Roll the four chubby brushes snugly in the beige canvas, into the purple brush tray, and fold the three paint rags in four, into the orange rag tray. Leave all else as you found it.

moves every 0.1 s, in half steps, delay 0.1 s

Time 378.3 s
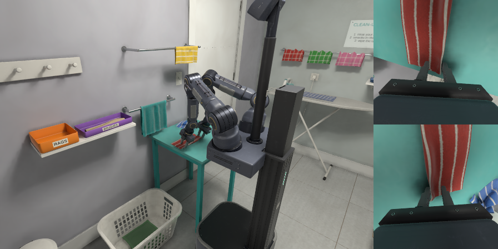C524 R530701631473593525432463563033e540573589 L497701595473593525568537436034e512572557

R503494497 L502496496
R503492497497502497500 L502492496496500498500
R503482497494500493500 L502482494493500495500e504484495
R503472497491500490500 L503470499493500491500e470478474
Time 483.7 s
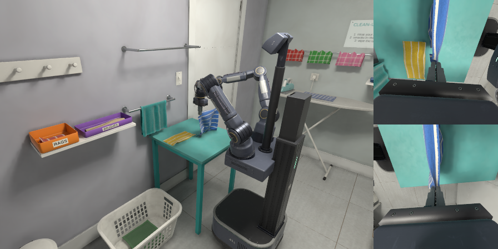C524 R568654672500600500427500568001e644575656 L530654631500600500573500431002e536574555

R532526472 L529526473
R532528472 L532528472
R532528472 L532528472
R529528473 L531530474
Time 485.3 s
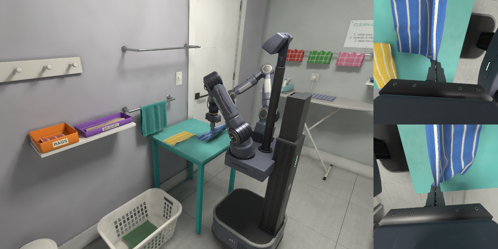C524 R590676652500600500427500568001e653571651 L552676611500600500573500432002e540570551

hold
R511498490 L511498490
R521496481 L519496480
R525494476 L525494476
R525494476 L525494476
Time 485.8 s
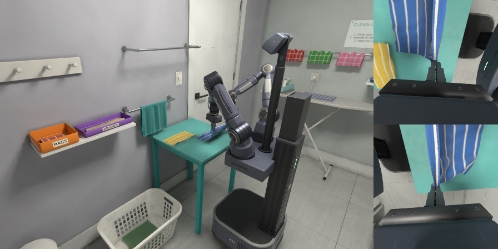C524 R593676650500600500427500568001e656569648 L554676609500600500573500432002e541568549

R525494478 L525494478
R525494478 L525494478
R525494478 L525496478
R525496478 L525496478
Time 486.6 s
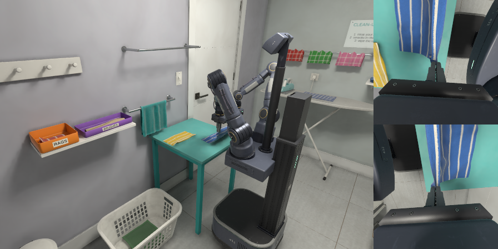C524 R600674643500600500427500568001e661565641 L562674602500600500573500431002e544566545

hold
hold
R496510505500502500500 L493510506
R491522511 L487522514500502500500
R487528516500502500500 L483530519
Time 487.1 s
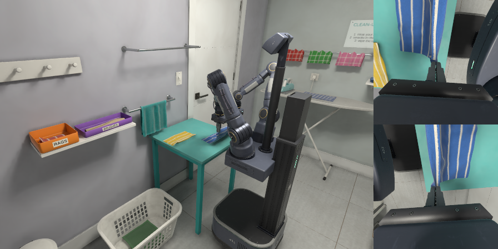C524 R600676644500600500427500569001e659567644 L561676603500600500573500431002e543567547

R486526513500504500500 L482526516502502501500
R484518513 L483518514502502501500
R483510514 L481510518
R479510519 L476510520500502500500
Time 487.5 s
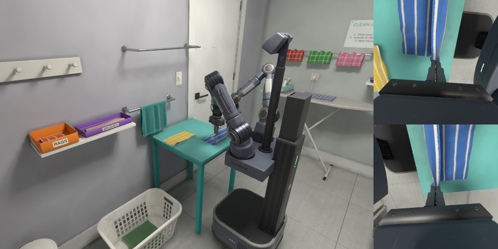C524 R597681647500600499428501570001e655570648 L558681607500600500572500430002e541569551

R475514522502502501500 L473512523
R472518525 L469518526
R471520527 L468522528
R472526525 L470526529501502503500
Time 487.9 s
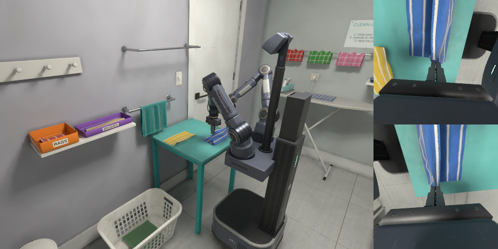C524 R592684652500600500429500571001e650573654 L552684612500600499571499430002e538573556

R474530526500502500500 L471528527
R475532522 L473532523
R479534519 L475534522
R482536516 L481536520500502500500
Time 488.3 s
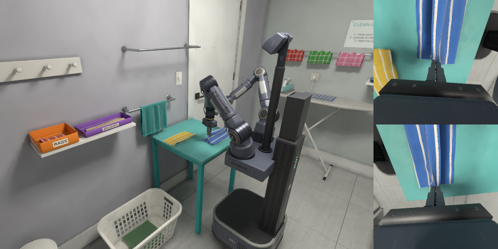C524 R586690658500600500430500571001e644579660 L546690618499600500571500429002e535578562

R486532513 L485534515
R487528510500502500500 L487530510
R491522505 L491524507502502501500
R497512503 L497514503
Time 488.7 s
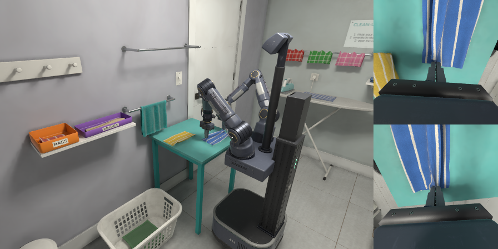C524 R582698661500600499430501572001e638585665 L542698622500600499570500428002e532584568

hold
L501498498
hold
hold
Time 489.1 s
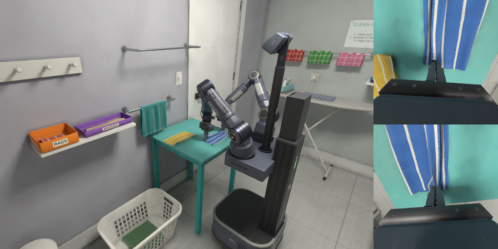C524 R582699661500600499430501572001e637585665 L541700622499600500569500428002e532585569

hold
R512482488 L508480491
R523466477 L517462481
R529458469 L524454475
R529460467 L524458475
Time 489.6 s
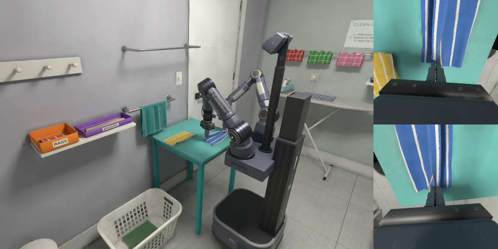C524 R586694658500600500430500572001e642580661 L544693619499600500569501428002e534580564

R529464469e534474477 L524462475
R530466470 L525464472
R534468467 L528466471
R535470465 L529468469
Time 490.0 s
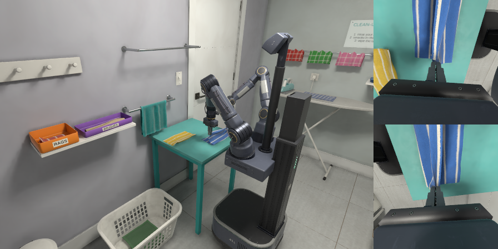C524 R592687651500600500430500572001e649574655 L549686614499600500569501428002e537574558

R535472463 L531468468
R532478466 L528474471
R513500486 L511498490
R492522508 L490520509
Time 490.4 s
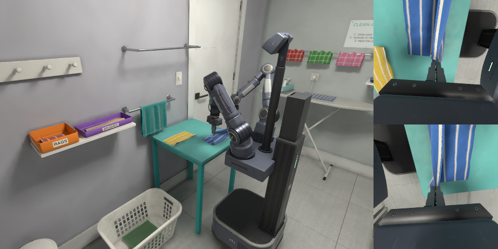C524 R598682645500600500430500572001e654570649 L554681609499600500569501428002e540570553

R481534518 L479532519
R481534518 L478532521e477528529
R481530520 L481530520500500500500e477528527
R479528519 L478528521e484526526
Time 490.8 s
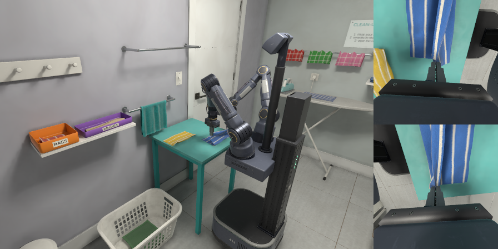C524 R594689649500600499430501572001e649574655 L550688613500600500569500428002e537574558

R477528523 L477530523
R477526523 L478530521
R476522525 L478528521
R475522524 L477526523
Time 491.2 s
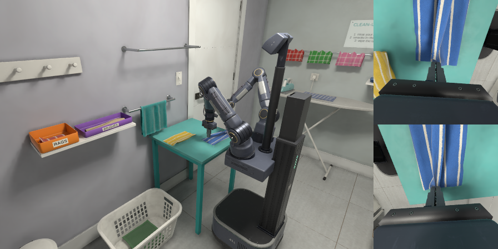C524 R588696655500600499430501572001e642581661 L545695619500600499569500428002e533581565

R474520526 L475526522
R475518524 L478526521
R485510515 L486516512
hold
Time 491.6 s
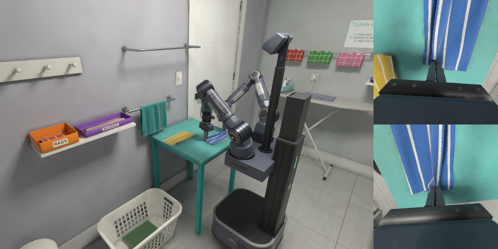C524 R583700660500600499430501572001e638585664 L540700623500600499569499428002e531586569

L501498498
hold
hold
L500494500
L498486504
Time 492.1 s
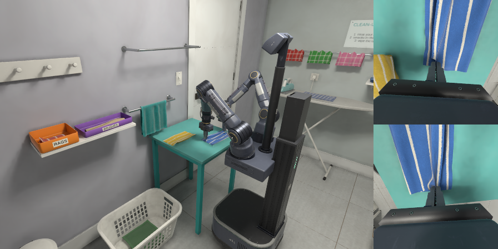C524 R584700660500600500430500572001e638585664 L540700623500600500569500428002e531586569

R502498501 L498482506
L498482506
L496492505
R503498499 L496506505
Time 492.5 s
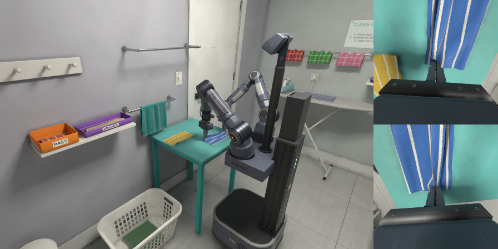C524 R584700660500600499430501572001e638585664 L540697624500600500569500428002e531585568

L496514505
L496514505
L497510503
hold
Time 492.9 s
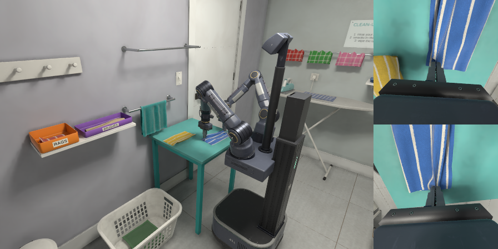C524 R584700660500600499430501572001e638585664 L539700626500600499569500428002e530587570

hold
R498500499502500501510 L500498500500500500510
R497500501500500500521 L497498501500500500521
R497498503500500500500 L495498502
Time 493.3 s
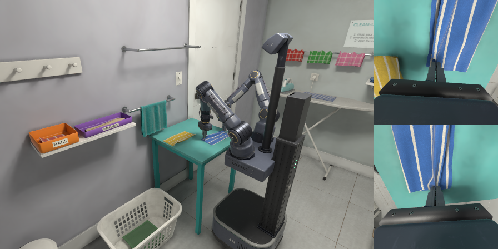C524 R584700660500600500430500572001e638585664 L539700626500600500569500428002e530587570

R496496505500500500532 L494498504500500500532
R494494504 L495496507
R493496506500500500517 L495496507502500501515
R493496506 L494496504
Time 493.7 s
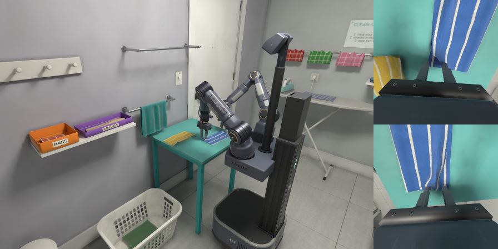C524 R582699661500600499430501572040e638586665 L537700628500600499569500428041e530588570

R494494504 L494492504
R497482503 L497482503
R500468500 L500470500
R501462498 L501462498
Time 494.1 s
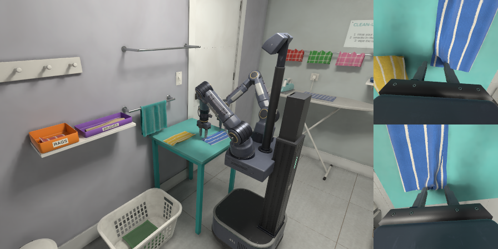C524 R581698662500600499430501571044e638585665 L536698629500600500569500428044e530588570

R501462498 L501462498
R501464498 L501464498
R500466500 L501466498
R501478498 L501478498
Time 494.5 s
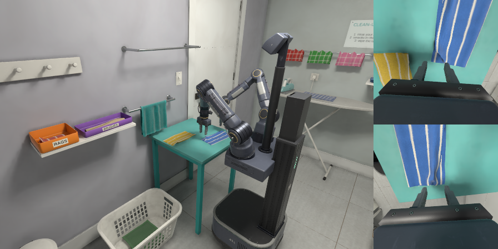C524 R581689662500600500430500572044e642581661 L536689628500600500569500428044e531583565

R501490498
Re501504507 L501498498
L501498498
R501500498
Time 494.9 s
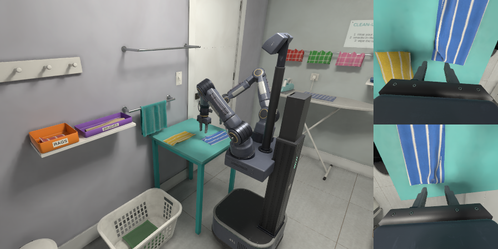C524 R581687663500600500430500572044e643580661 L536688629500600500569500428044e531583565

hold
hold
R496496494500516500500 L492494499500484500500
R494492489500530500500 L481490498500470500500
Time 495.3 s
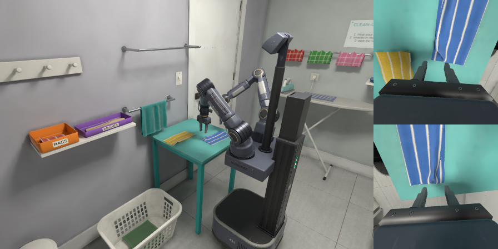C524 R581687662500600499431501572044e643580661 L536688628500600500570500429044e531583565

R492490483502536501500 L472488499500464500500
R489488480502536501500 L470488500500464500500
R487488479500536500500 L467488501500462500500
R485488478500538500500 L461488500500462500500
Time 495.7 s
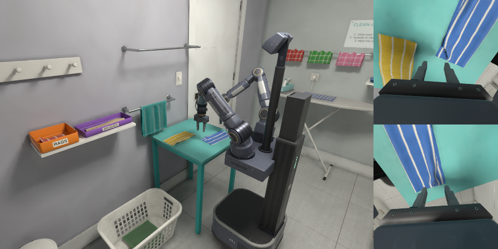C524 R579685659500600500455500589044e640578658 L529685629500600500588500453044e532582564

R484488476500538500500 L458486502500464500500
R483488473500536500500 L456486501500464500500
R482490471500536500500 L454488500500464500500
R482492471500536500500 L450490500500462500500
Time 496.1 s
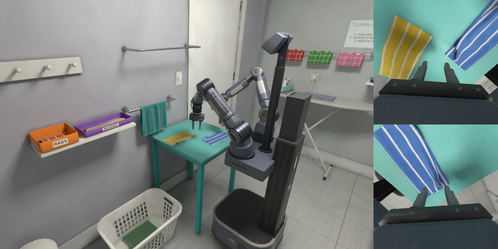C524 R575683653500600500481500598044e637576655 L520682630500600499598500478044e531582564

R482494471500536500500 L449492502500464500500
R481496468500536500500 L448494504500464500500
R481500468500536500500 L448498504502464501500
R481504468500536500500 L449502502502464501500
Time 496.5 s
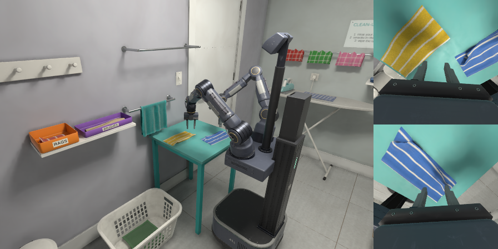C524 R571682648500600500504500600044e633575653 L510681630501600500600499502044e529584565

R483510469500536500500 L449508502500462500500
R484514471500536500500e472508494 L452512505500464500500
R488518477500536500500 L456516505499466502500
R490520478499536502500 L459520504499464502500
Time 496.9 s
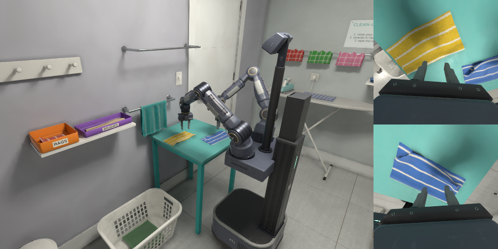C524 R567686642500600500534500594044e625576650 L498684632500600500595500532044e527590568

R491520481499536502500 L465522505500464500500
R494522484500536500500 L470524504502464501500
R495520487500536500500 L474526504502464501500
R496520489500536500500 L481526503500464500500
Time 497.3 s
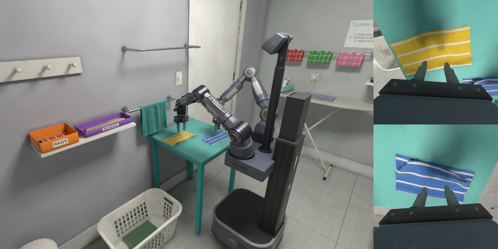C524 R565690638500600500558500581044e620576648 L491690633501600500583500556044e525595572

R497518492500536500500 L486522503500464500500
R499514493500534500500 L488518502500466500500
R500506496500520500500 L493510501499478502500
hold
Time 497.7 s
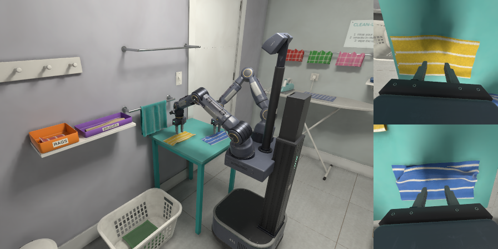C524 R565694637500600500574500567044e617577646 L488694633501600500569500573044e524598574

hold
L503498499
hold
hold
R503500499
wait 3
R503516499 L501516498
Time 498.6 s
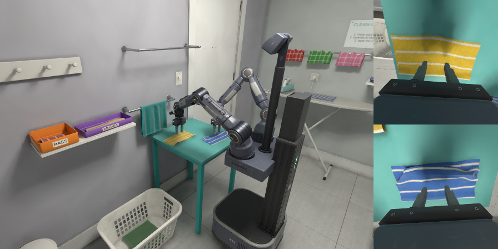C524 R565694637500600500575500566044e616577646 L488694634500600499568500574044e525599575

R503536499 L503536499
R501544498 L503546499
R500542500 L503542499
R501528498 L501526498
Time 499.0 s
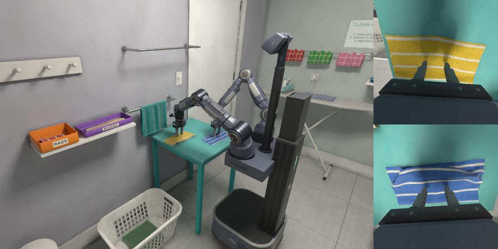C524 R565700637500600500575500566044e612580647 L488700634500600499568500574044e524602576

R503514499 L501512498
R503506499 L500506500
R502506501 L502506501
L503504499
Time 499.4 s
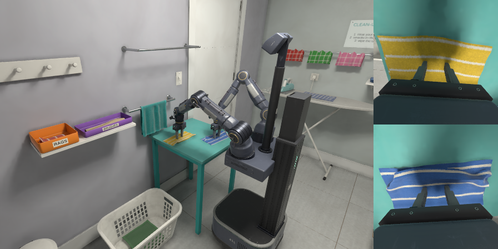C524 R565704637500600500575500566044e609582647 L488704634500600499568500574044e523604577

hold
hold
R503504499500502500494 L503504499500500500495
hold
L503504499500500500495
